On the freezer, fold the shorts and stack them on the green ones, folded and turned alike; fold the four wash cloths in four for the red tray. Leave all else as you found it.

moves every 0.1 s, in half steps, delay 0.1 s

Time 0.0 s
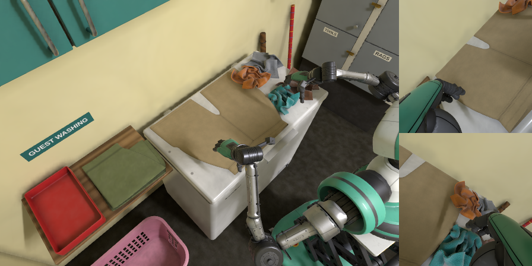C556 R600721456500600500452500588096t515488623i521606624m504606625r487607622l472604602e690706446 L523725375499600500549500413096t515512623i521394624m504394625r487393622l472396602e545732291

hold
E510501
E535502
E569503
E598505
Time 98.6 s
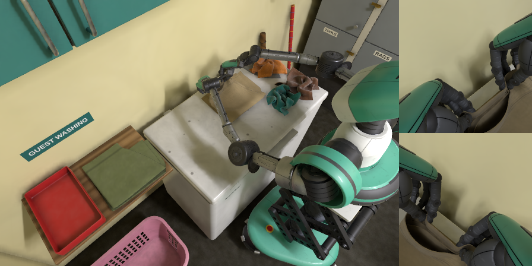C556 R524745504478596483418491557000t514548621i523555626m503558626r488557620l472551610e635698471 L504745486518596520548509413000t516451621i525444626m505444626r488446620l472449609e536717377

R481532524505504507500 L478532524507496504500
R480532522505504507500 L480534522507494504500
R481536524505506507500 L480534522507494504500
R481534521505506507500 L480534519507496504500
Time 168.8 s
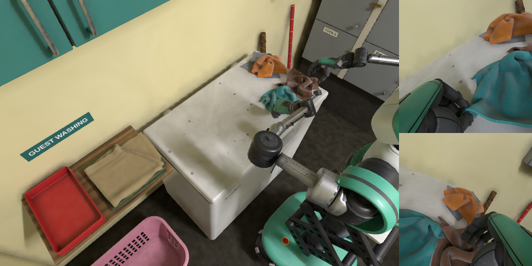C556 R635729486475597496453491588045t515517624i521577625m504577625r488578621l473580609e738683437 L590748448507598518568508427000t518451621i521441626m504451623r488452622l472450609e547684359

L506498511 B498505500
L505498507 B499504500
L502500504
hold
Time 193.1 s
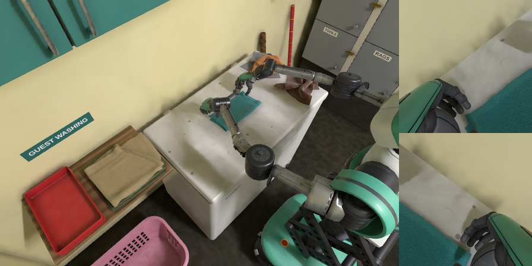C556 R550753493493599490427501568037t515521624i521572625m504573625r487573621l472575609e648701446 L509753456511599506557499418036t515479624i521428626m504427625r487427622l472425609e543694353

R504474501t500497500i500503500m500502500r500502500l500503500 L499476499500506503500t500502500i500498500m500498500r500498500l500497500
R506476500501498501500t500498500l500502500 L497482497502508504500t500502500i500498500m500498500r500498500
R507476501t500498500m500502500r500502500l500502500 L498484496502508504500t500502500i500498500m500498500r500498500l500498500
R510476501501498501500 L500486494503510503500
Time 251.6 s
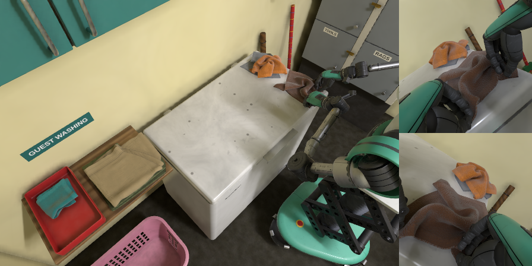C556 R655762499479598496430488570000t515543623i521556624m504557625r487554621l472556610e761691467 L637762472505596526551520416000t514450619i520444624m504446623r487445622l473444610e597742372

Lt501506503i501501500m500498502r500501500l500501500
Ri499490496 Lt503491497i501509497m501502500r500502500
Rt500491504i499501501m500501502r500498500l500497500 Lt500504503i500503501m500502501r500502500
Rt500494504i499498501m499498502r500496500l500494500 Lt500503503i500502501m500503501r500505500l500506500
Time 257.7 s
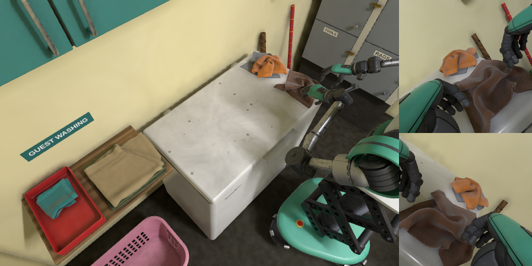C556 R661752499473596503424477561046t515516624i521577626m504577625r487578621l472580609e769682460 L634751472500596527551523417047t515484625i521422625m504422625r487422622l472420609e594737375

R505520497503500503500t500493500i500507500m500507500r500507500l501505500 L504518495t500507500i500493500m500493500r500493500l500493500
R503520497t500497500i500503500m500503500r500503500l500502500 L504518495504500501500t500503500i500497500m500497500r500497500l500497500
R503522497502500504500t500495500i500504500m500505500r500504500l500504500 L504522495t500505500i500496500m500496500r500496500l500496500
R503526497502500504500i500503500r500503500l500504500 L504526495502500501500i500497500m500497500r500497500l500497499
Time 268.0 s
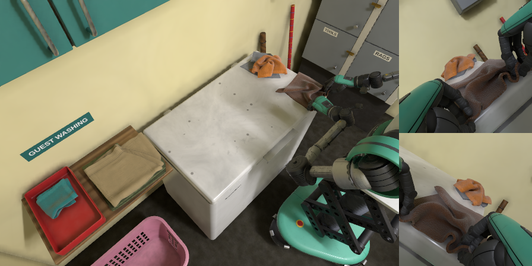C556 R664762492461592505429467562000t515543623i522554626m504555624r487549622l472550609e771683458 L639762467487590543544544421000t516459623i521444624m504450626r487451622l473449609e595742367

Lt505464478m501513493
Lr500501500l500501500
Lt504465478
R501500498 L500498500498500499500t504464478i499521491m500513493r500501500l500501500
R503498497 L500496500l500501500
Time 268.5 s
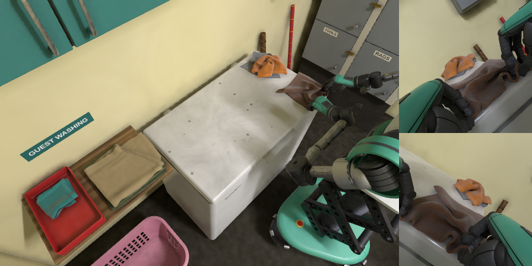C556 R664762492461592505429467562000t515543623i522554626m504555624r487549622l472550609e771683458 L639762467488590542544543421000t517458622i521443624m505451625r487451622l473449609e595742367

R503494497 L499494502497500497500r500501500l500501500
R501490498t506534480i497477489m501490495e505500494 L499490502497500497500t506463478i501522490m502513493r500502500l500502500
R500488497500500497500t504527486i497481492m501492497e507500492 L500486500497500497500
R498484499t503520491i498486494m500494498e505496494 L498484499495500496500
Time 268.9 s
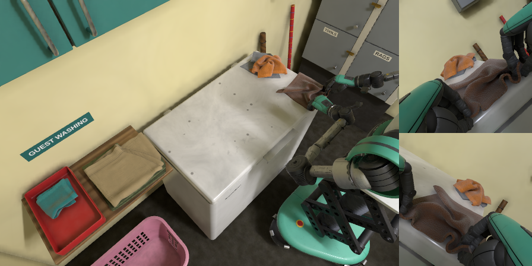C556 R665761492462592505429467562000t515542623i522553626m504555624r488548621l472550609e772683457 L639761467489591541544541420000t517457622i521443625m504453625r487453622l472450610e595742368

R500484500500500497500t502517493i497488495m500495498e504490495 L496484499495500496500i496523489
R500480500500500497500 L494480500495498496500
R498478499500500497500i498487495 L494476500493498496500
R496472502498500496500 L491470498494498495500
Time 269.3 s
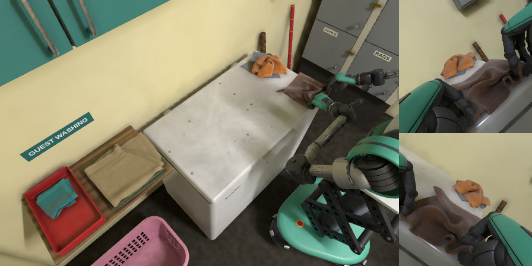C556 R664757491464593505428469562000t513542623i521554626m504555625r488548621l472550609e772681456 L638757467492592537546537419000t517452621i524443625m504452625r487453622l472451610e595741370

R495464503500502494500 L487464497494498495500e492486509
R493456502498502493500 L480458496492496493500e489484512
R492450503498504493500 L474450496491496492500
R492450503498504493500 L473450495491496492500
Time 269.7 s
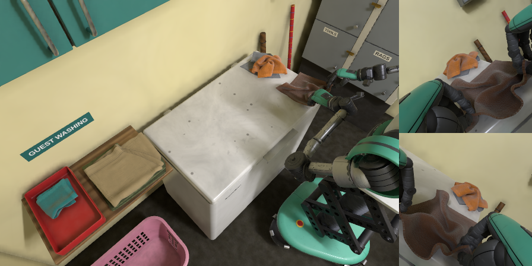C556 R663749492468595504428472563000t514541623i522553626m504555625r488548621l472550609e772677455 L635749466496595532550530418000t517451621i524443625m504452625r487453622l472451610e593739372

R490450502498502493500 L473448495494496495500
R489450504497502495500 L471450493495496496500
R485452502498502496500 L468452491495496496500
R482452500498502496500 L465452491494496498500
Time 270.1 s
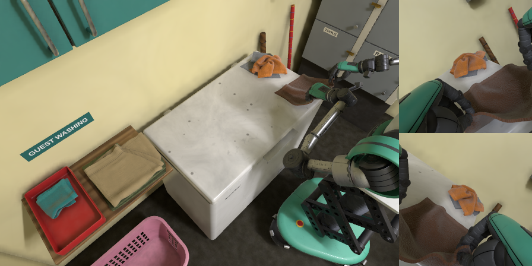C556 R661738493472596504428476565000t514541623i522553626m504555625r488548621l472550609e772675456 L629738464499596528553524419000t517451621i524443626m504452625r487453622l472451610e591736374

R477450496498502496500 L461452490496496499500e472470507
R470450495497502497500 L458450487497496497500t504470480e458458506
R466448494497502497500 L454448486498496499500e460462500
R463448494500502497500 L452448485497496500500e473472498
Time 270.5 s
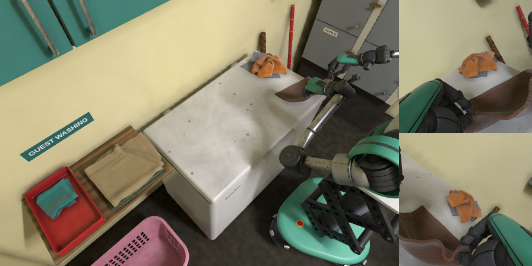C556 R656728492475597502428479566000t514541623i522553626m504555625r488548621l472550609e769679460 L620728462500597525556521420000t517451621i524443626m504452625r487453622l472451610e584729375

R460448494500502497500 L451450483496496499500e478478494
R457452491 L449452485e478480494
R454454492498502499500 L447454485498498499500
R453456493500502497500 L447456485498498499500
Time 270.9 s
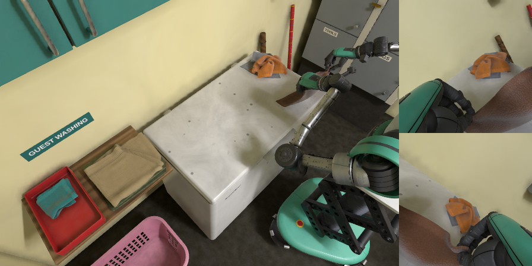C556 R647717490476597502429481567000t514541623i522553626m504555625r488548621l472550609e759689469 L610717458500597523558519420000t517451621i524443626m504452625r487453622l472451610e579724373

R453458493500502497500 L448458486498498499500
R456462493498502499500 L448462486497498500500
R457464494498502499500 L450464488497498500500
R457468494 L451466489498498499500
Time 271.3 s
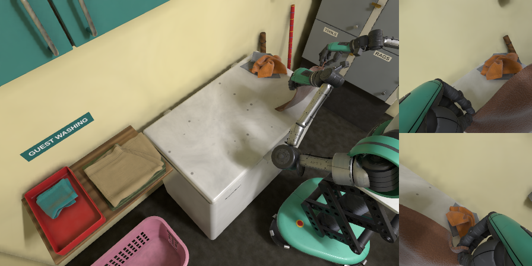C556 R638709489478598501429483569000t514541623i522553626m504555625r488548621l472550609e744696478 L599708455501598522559517421000t517451621i524443625m504452625r487453622l472451610e575720371

R454470494500500497500 L450470491498498499500
R451470495 L448470492
R450470496498502499500 L447470494
R450472496 L446472495498498499500
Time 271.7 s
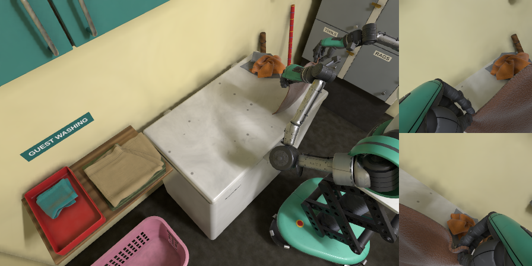C556 R628702488480598501429485569000t514541623i522553626m504555625r488548621l472550609e729697482 L588702453501598521559516421000t517451621i524443626m504452625r487453622l472451610e572717369

R449474495 L446474495
R449476495500500500500 L446474495
R447478496 L446478495
R445478497 L445480497498500499500
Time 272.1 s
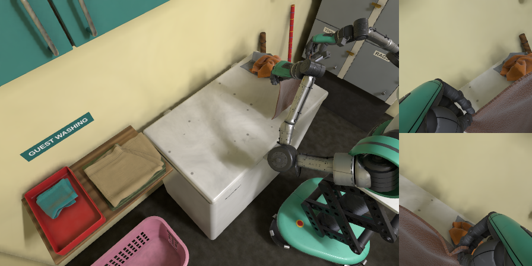C556 R616697487480598500430486570000t514541623i522553626m504555625r488548621l472550609e714696484 L576696452502598520560515421000t517451621i524443625m504452625r487453622l472451610e569714367

R443480495500500500500 L443480498
R447484496 L449484498
R470490498500500500500 L469490499
hold
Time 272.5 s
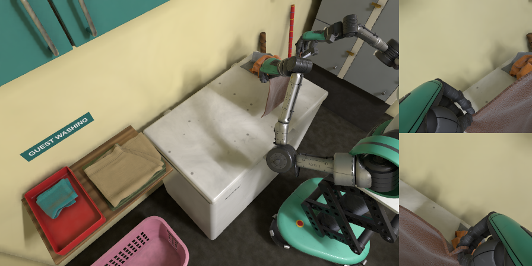C556 R605693486481598499429486570000t514541623i522553626m504555625r488548621l472550609e703694484 L565693451503598519560513421000t517451621i524443625m504452625r487453622l472451610e568711366

R503498500
hold
hold
L498500499
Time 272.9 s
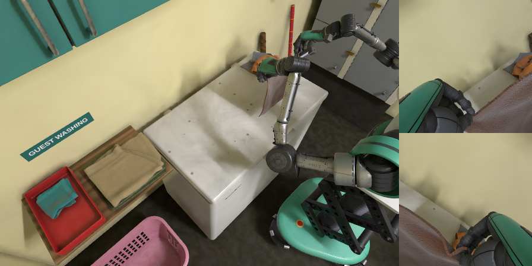C556 R605693487480598500430486570000t514541623i522553626m504555625r488548621l472550609e703694484 L565692452503598519560514421000t517451621i524443625m504452625r487453622l472451610e568711366

L498500499
hold
hold
hold
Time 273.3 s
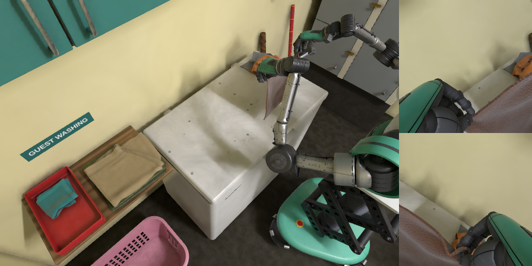C556 R605693486480598500430486570000t514541623i522553626m504555625r488548621l472550609e703694484 L565692451503598519560514421000t517451621i524443625m504452625r487453622l472451610e568711366

hold
L498500499
hold
hold
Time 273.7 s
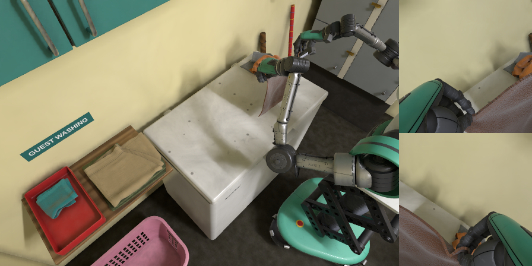C556 R605693487480598500430486570000t514541623i522553626m504555625r488548621l472550609e703694484 L564693451503598519560514421000t517451621i524443625m504452625r487453622l472451610e568711366

hold
hold
hold
hold
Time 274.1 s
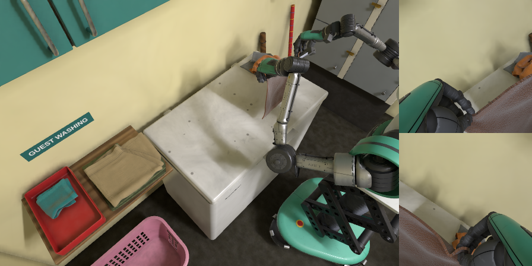C556 R605693487480598500430486570000t514541623i522553626m504555625r488548621l472550609e703694484 L564693451503598519560514421000t517451621i524443625m504452625r487453622l472451610e568711366

hold
hold
hold
hold
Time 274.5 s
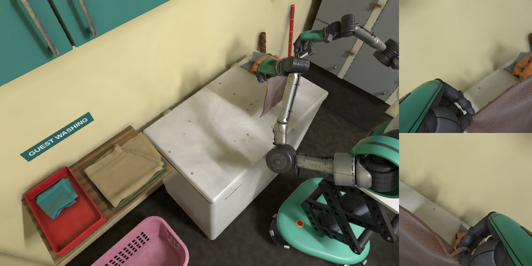C556 R605693486480598500430486570000t514541623i522553626m504555625r488548621l472550609e703694484 L564693451503598519560514421000t517451621i524443625m504452625r487453622l472451610e568711366

hold
hold
hold
hold
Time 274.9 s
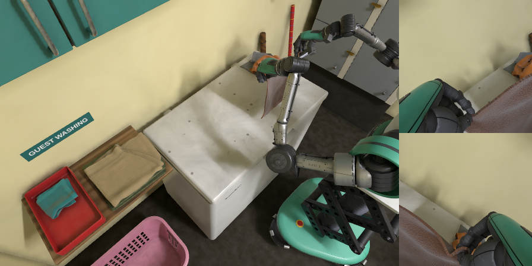C556 R605693486480598500430486570000t514541623i522553626m504555625r488548621l472550609e703694484 L564693451503598519560514421000t517451621i524443625m504452625r487453622l472451610e568711366

hold
hold
hold
hold
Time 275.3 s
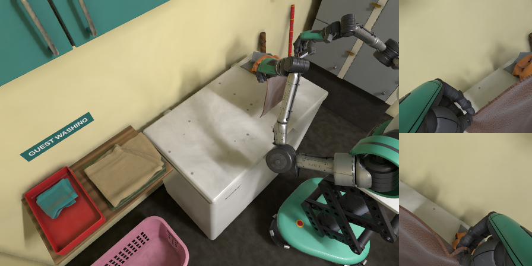C556 R605693487480598500430486570000t514541623i522553626m504555625r488548621l472550609e703694484 L564693451503598519560514421000t517451621i524443626m504452625r487453622l472451610e568711366

hold
hold
hold
hold
